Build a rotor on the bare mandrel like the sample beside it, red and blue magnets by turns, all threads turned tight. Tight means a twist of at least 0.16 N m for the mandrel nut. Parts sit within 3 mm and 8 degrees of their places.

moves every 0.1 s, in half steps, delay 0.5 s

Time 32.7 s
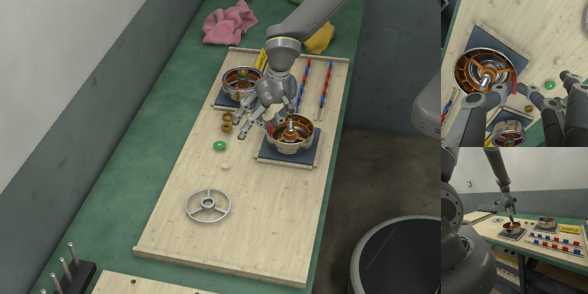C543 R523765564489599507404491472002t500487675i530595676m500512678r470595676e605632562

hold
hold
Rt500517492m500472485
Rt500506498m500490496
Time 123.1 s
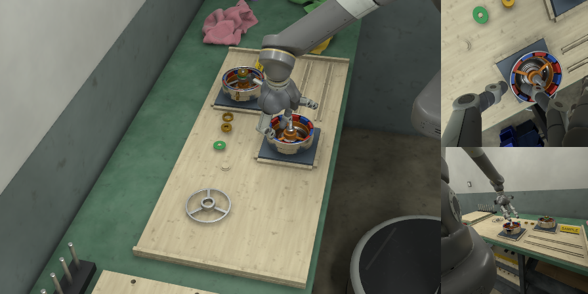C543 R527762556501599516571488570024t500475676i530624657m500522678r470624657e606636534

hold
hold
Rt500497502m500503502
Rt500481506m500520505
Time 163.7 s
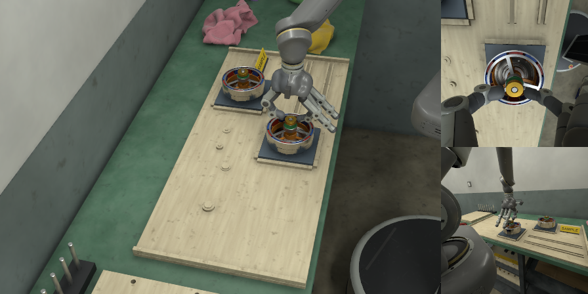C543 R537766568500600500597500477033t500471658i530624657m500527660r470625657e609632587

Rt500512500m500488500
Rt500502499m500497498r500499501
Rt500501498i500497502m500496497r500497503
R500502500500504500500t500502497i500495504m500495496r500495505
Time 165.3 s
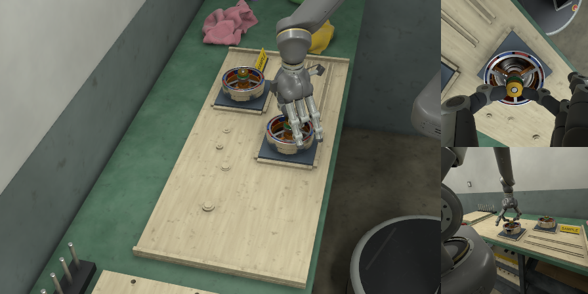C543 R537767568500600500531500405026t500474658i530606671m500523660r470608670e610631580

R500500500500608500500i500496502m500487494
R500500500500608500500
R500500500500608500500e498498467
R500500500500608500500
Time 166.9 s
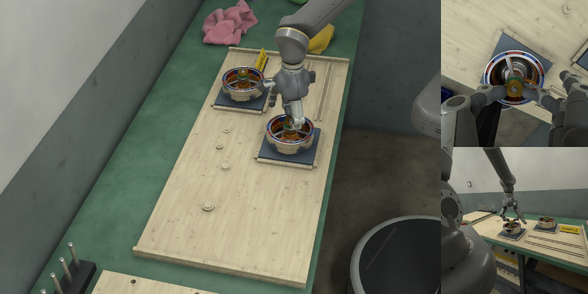C543 R538767568500600500490500600025t500474658i530595677m500523661r470602674e609630555

R500502500500614500500
R500502500500612498500
R500502500500610498500
R500502500502594500500
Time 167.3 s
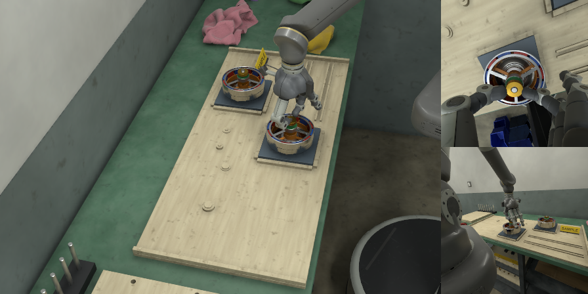C543 R538767568500600500570500572026t500474658i530595677m500523661r470602674e608631548

R500502500502572500500e497522456
R500502500500540500500
hold
hold
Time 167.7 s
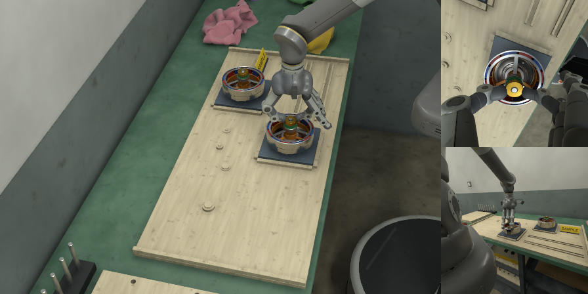C543 R538767568500600500600500492026t500475658i530595677m500523661r470602674e607634538

R500500500500494498500t500506497m500491496r500505497
R500500500500488498500t500502499m500497499r500502499
R500502500500470500500t500499500m500501500r500501500
R500502500500448500500t500497500m500502500r500499500
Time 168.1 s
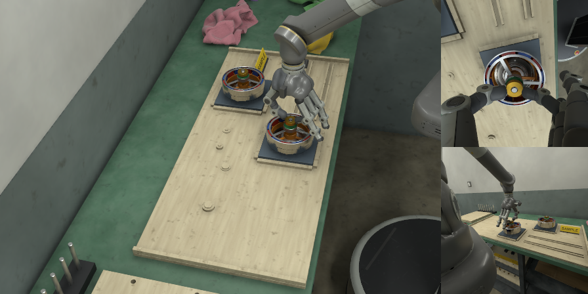C543 R538767568499600500586500449026t500475658i530595677m500523661r470602674e607638529

R501500502500420500500t500496500m500504500
R500500502500398500500i500504498m500504500r500501499
R500498500498388500500i500516491r500512493
R500498500498384500500i500519489m500501500r500516489
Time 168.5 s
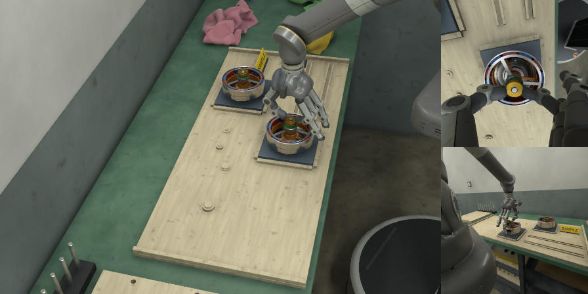C543 R537767568500600500589500455026t500475658i530595677m500523661r470603674e606638530

R500500500500386500500i500519488r500517487
R500500500500386502500i500515489r500512491
R502500500500386500500i500510492r500508493
R502498500500386500500i500506495
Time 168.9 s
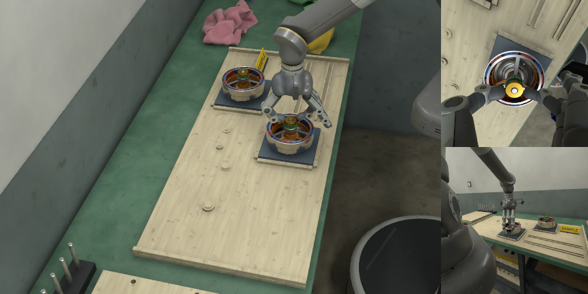C543 R538767568500600500598500520032t500471658i530597676m500527661r470602673e607635537

R500498500498388500500i500504497r500502498
R500500500498392500500r500502499
R500500500500392500500
R500500500500392500500
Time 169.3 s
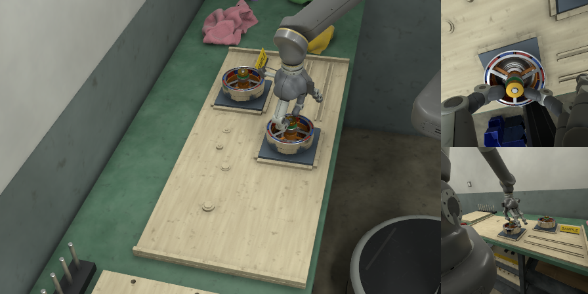C543 R537767568500600500546500589034t500470658i530619661m500528661r470621660e608632547

R500500500500392500500
R500500502500392500500
R502500500500390500500
R502498500500390500500e500500523
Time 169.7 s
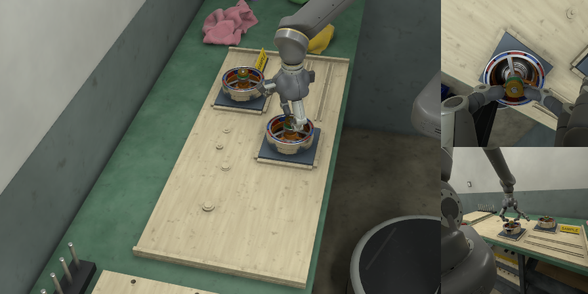C543 R537767568500600500463500593034t500470658i530625657m500528661r470625657e608630555

R500498500500392500500
R500500500500392500500
R500500502500392500500
R500500502500392498500
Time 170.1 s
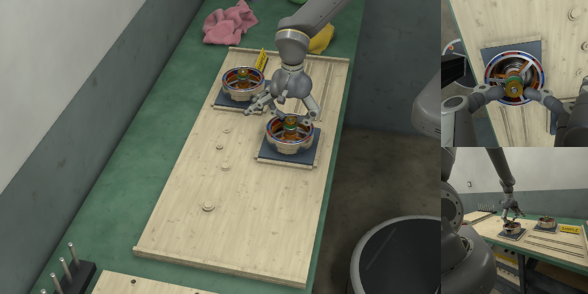C543 R537767568500600500406500534034t500470658i530625657m500528661r470625657e609629562

R500500500500392498500
R500500500498392500500
R502500500498392500500
R502500500500392500500
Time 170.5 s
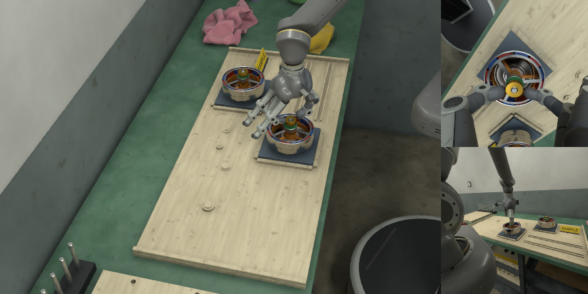C543 R538767568500600500412500452034t500470658i530625657m500528661r470625657e609629568

R500500500500392500500
R500500500500392500500
R500500500500392500500e500504523
R500500500500390500500
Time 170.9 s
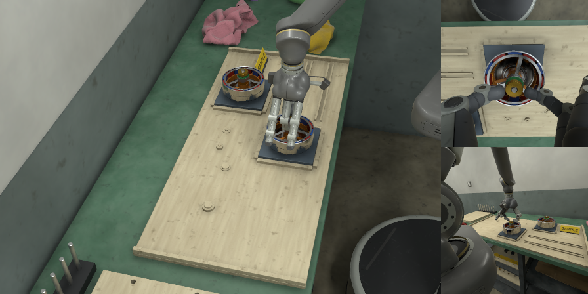C543 R537767568500600500468500405034t500470658i530625657m500528661r470625657e609630575

R498500500500394500500
R500500502500408500500
R500500500500430500500
R500500498500462500500
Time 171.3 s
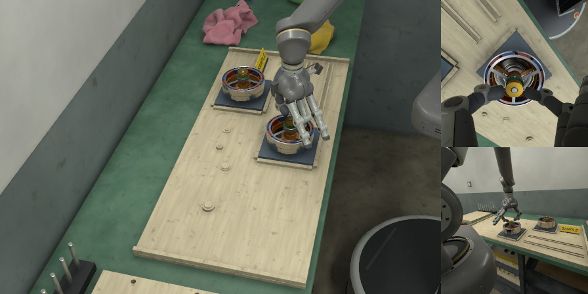C543 R538767568500600500549500413034t500470658i530625657m500528661r470625657e609631581

R500500500500488500500
hold
hold
Rt500504500m500495500
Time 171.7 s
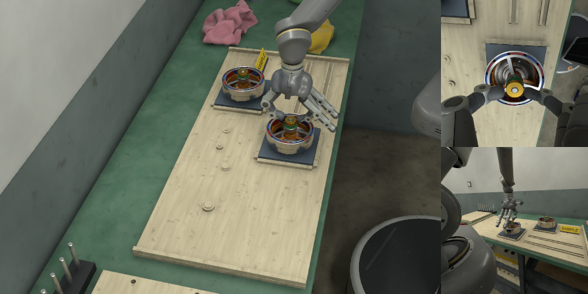C543 R537767568500600500596500474034t500470658i530625657m500528661r470625657e609632587

Rt500512500m500488500
Rt500502499m500496498r500499501
Rt500501500m500499499r500500499
Rt500500498i500499501m500494497r500499501
Rt500504497i500496504m500490496r500495504
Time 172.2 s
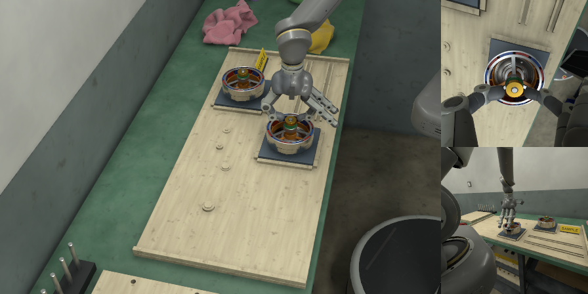C543 R537767568500600500600500491034t500470658i530625657m500528661r470625657e609633589

R500500500500504500500t500506496i500492507m500486494r500493506
R498500500500530500500i500491507m500487494r500493506
R498500500500560500500i500492507r500492506
R498500500500584500500i500492506r500492506
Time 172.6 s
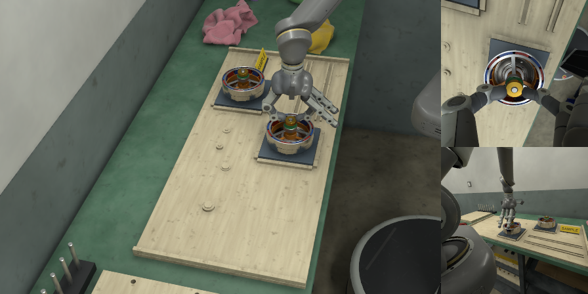C543 R538767568500600500600500491026t500474658i530625657m500523661r470624658e609633589

R500500502500602500500i500492505r500492506
R500500502500608500500i500492505r500492505
R500500502500610500500i500494504r500493504
R500500502500610500500i500493504
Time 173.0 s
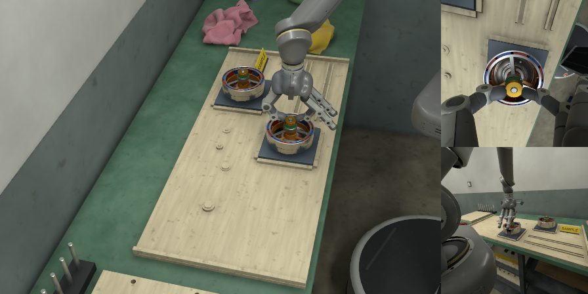C543 R538767568500600500598500481026t500474658i530618663m500523660r470618663e609633588

R500500502502608500500i500495503r500494503
R500500502502608500500i500497501r500494503e501494463
R500500502500608500500i500498501r500494503
R500500502500610500500i500498501r500495502
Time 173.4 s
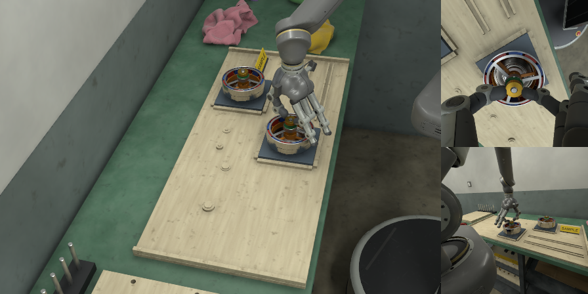C543 R538767568501600500561500421026t500474658i530607670m500523660r470609669e609631582

R501500502500608500500i500496502r500496502
R502500500500608500500
R502500500500608500500
R502500500500608500500
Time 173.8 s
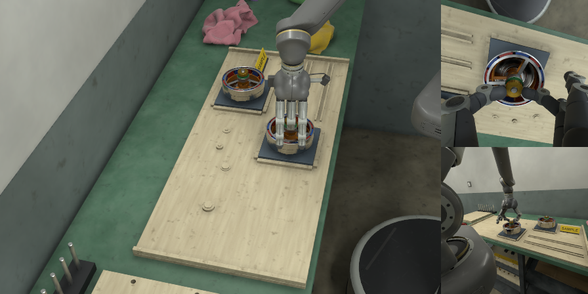C543 R537767568500600500481500402026t500474658i530601674m500523660r470601674e609630575

R502500500500608500500
R502500500500610500500
R502500500500608500500
R502500500500608498500e497502464
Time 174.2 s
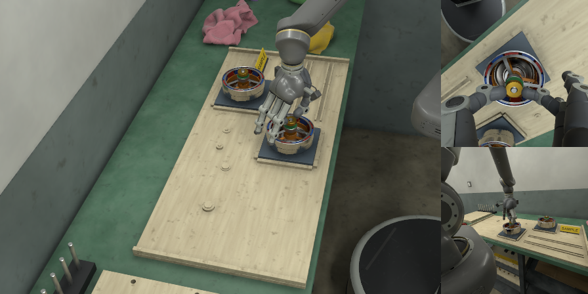C543 R537767568500600500414500449026t500474658i530598675m500523660r470596676e609629569

R502500500500610498500
R500500498500608500500
R500500498500608500500
R500500498500608500500
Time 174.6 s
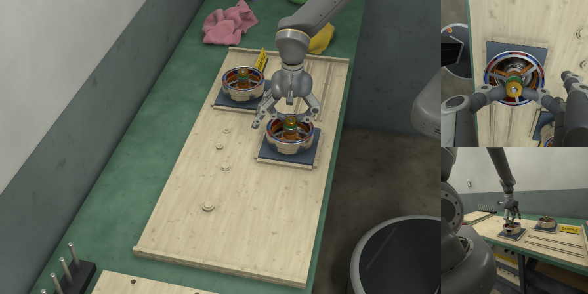C543 R537767568500600500405500530026t500474658i530597676m500523660r470595676e609629563

R500500498500612500500
R500500498500614500500
R500500498500614500500
R499500498500612500500
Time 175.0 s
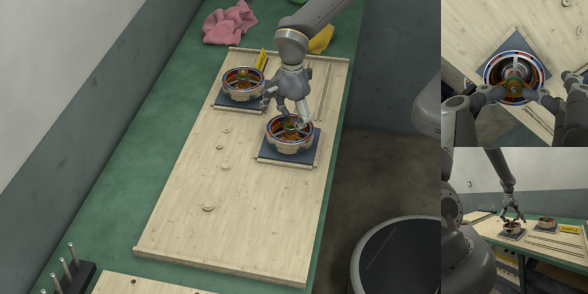C543 R537767568500600500459500591026t500474658i530597676m500523660r470595676e608630556

R498500500500614500500
R498500500500614500500
R498502500500614498500e495522445
R498502500500610498500
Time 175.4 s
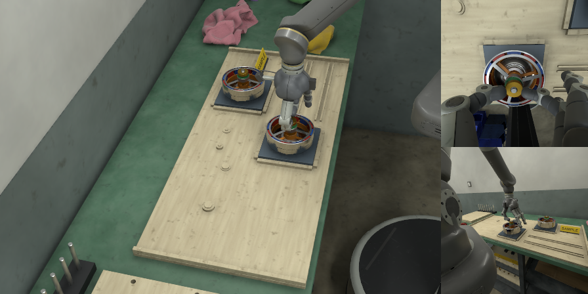C543 R538767568500600500543500590026t500474658i530597676m500523660r470595676e608631549

R498500500500594500500
R498500500500572500500e495522455
R498500501500540500500
R498500501502512500500
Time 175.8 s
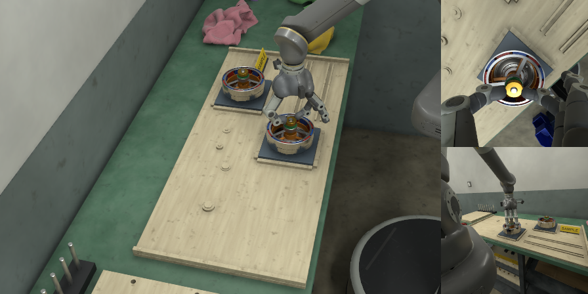C543 R538767568500600500597500525026t500474658i530597676m500523660r470595676e607634540

hold
hold
R500500500500500500500
hold
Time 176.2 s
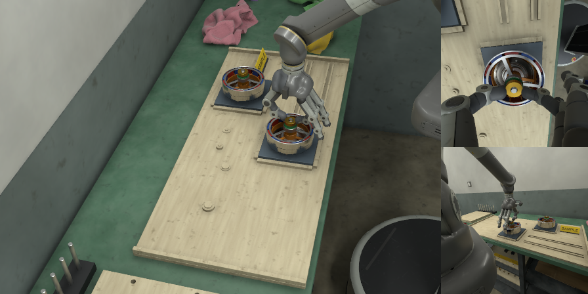C543 R538767568500600499589500455026t500474658i530597676m500523660r470595676e606639529

hold
hold
R500500502500494500500t500505498i500499500m500492497
R498500501500486500500t500501500i500499500m500499500
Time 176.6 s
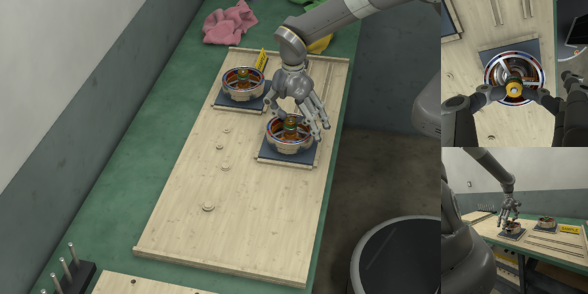C543 R538767568500600500586500449026t500474658i530597676m500523660r470595676e606640527

R498500501500470500500t500499500i500501500m500501500
R500500502500450500500t500497500i500501500m500502500
R501502502500422500500t500496500m500504500
R500500500500400500500m500503500
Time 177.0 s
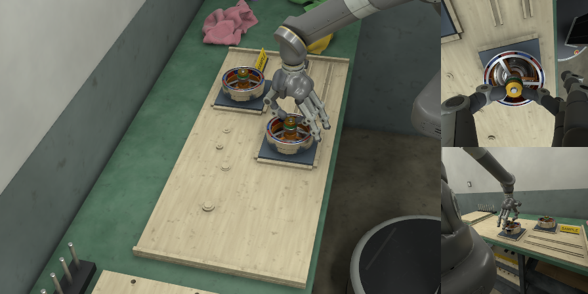C543 R538767568500600500586500449026t500474658i530597676m500523660r470595676e606639527

R500500500500390500500i500513492r500514492
R500500500500388500500i500520487r500518489
R500500500500388500500i500520487r500519488
R500498500500390500500i500515489m500500499r500517488
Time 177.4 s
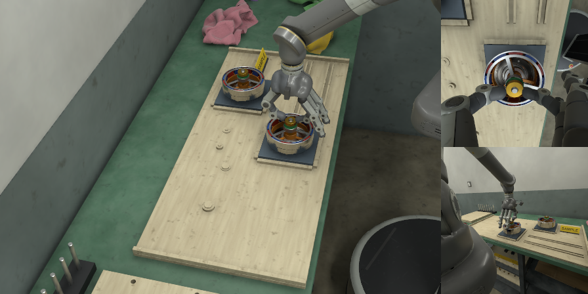C543 R537767568500600500597500478028t500473658i530598676m500524661r470595676e606638530

R500498500498390500500i500509493r500511492
R502500500498390500500t500501500r500507494
R500500500500388502500r500504497
R502500500500388500500i500501499
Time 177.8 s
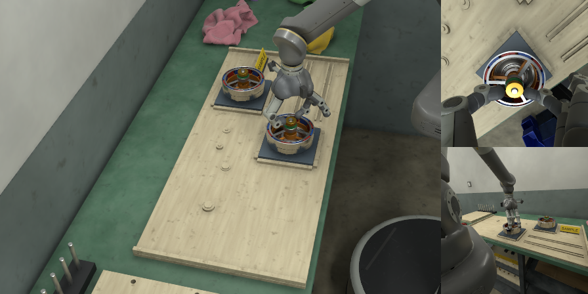C543 R537768568500600500587499549033t500470658i530608670m500527661r470606670e607634540

R502498500500390500500
R500498500498390500500
R500500500498390500500
R500500500500390500500i500502498
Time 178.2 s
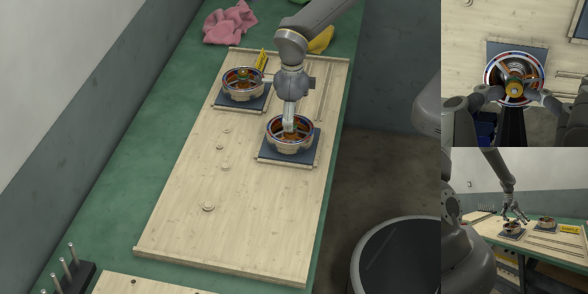C543 R537767568500600500509500600033t500470658i530624658m500527660r470623659e607631550

R500500500500388500500
R500500500500390500500
R500500502500392500500
R502500500500394500500i500503497
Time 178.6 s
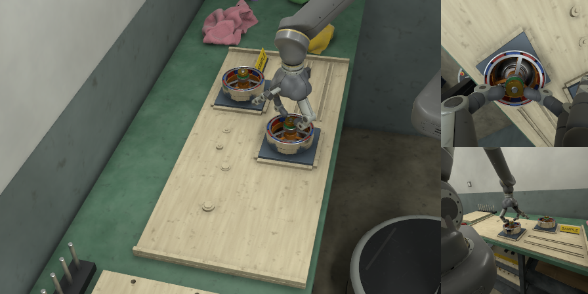C543 R538767568500600500430500571032t500471658i530623659m500527660r470625657e608630558

R502500500500394500500
R500500500500394500500e499502520
R500500500500394500500
R500500500500396500500
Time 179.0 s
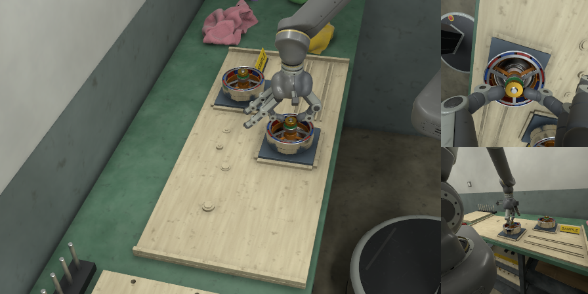C543 R537767568500600500400500494032t500471658i530623659m500527660r470625657e608629565

R500500502500396500500
R500500500500394500500
R500500500500394500500
R500500500500394500500
